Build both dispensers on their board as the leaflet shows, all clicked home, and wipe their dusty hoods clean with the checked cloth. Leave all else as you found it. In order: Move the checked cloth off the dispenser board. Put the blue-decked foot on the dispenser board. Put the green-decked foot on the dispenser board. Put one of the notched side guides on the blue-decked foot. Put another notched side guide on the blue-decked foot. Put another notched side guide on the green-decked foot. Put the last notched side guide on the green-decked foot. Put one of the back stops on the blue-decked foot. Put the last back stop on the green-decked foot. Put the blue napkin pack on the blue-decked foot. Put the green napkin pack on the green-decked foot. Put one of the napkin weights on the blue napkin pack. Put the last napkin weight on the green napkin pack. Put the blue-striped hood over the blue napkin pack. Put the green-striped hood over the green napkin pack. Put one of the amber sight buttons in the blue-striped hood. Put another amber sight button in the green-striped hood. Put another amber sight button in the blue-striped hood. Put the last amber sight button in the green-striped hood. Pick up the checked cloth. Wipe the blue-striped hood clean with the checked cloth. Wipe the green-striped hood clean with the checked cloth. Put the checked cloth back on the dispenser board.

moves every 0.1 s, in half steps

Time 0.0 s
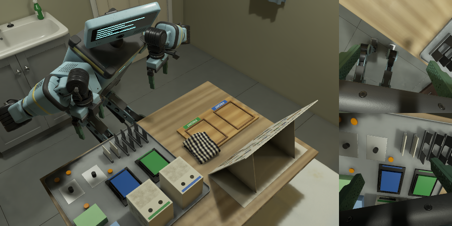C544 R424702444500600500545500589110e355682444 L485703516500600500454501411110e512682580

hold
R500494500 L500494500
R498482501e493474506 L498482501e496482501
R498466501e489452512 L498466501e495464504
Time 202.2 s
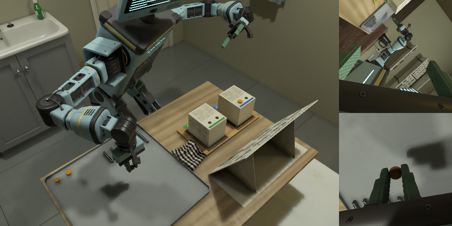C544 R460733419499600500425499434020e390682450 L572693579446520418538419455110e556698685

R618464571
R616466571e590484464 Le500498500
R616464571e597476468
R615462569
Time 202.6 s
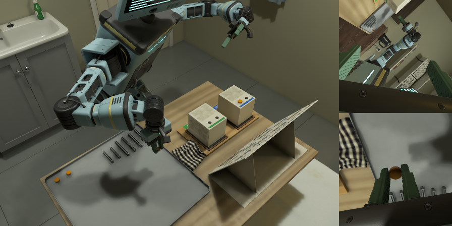C544 R488724436499600500425499434020e409679442 L572693579446520418538419455110e556698685

R616466571
R616466571
R616466571e620474499
R616468571e622470511 Le499496502
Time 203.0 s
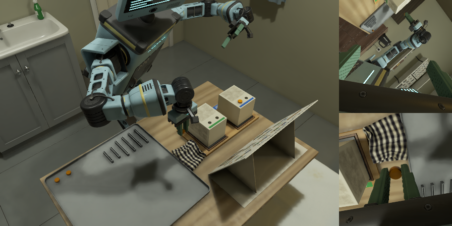C544 R512717451499600500425499434020e434675440 L572693579446520418538419455110e556698685

R615474569
R611488568
R600500561
R573514546
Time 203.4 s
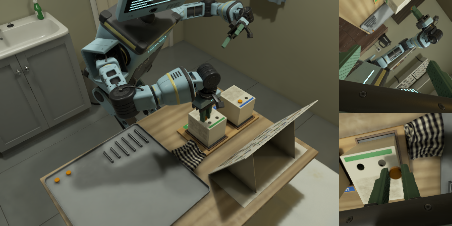C544 R535715465499600500425499434020e459671445 L572693579446520418538419455110e556697685

R543520527
R520514511
hold
hold
hold
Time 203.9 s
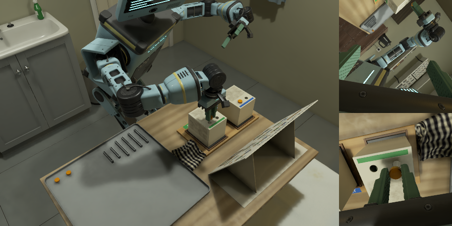C544 R539717468499600500425500434020e465672448 L572693579446520418538419455110e556697685

R499510498
R499520496
R499522496
R499518498
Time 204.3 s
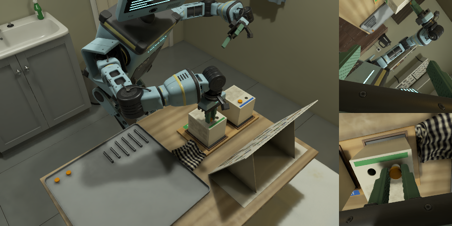C544 R539720467499600500425500434020e465673447 L572693579446520418538419455110e556697685

R500514500
R500512500
R498508501
hold
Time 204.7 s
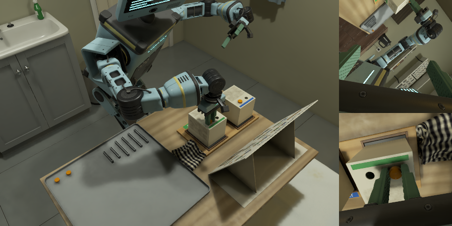C544 R538723467499600500425500434020e464675447 L572693579446520418538419455110e556697685

hold
R501500498
hold
R502502501
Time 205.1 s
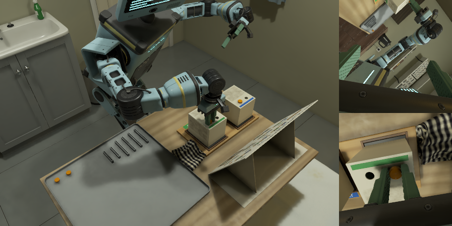C544 R538723467499600500425500434020e464675447 L572693579446520418538419455110e556697685

hold
R500506500
R499508498
R499510498
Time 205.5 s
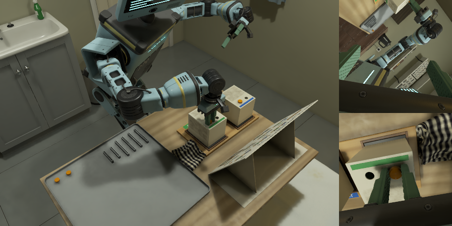C544 R538723467499600500425500434020e465675447 L572693579446520418538419455110e556697685

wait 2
R500500500
R500494500
R500492500
hold
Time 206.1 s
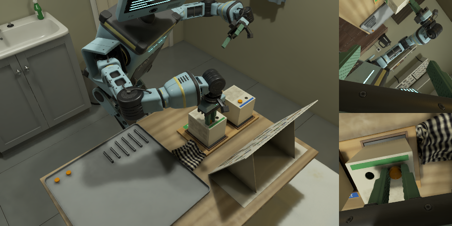C544 R538723467499600500425499434020e465675447 L572694579446520418538419455110e556697685

hold
hold
R502502499
R500506500500500500515
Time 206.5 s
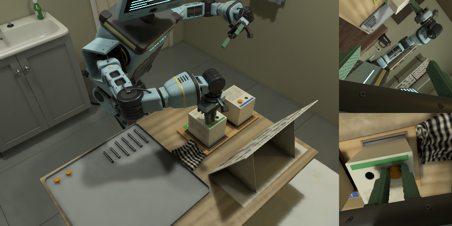C544 R538723467499600500425500434020e465675447 L572693579446520418538419455110e556697685

R500504500500500500512
hold
hold
R500502500
hold
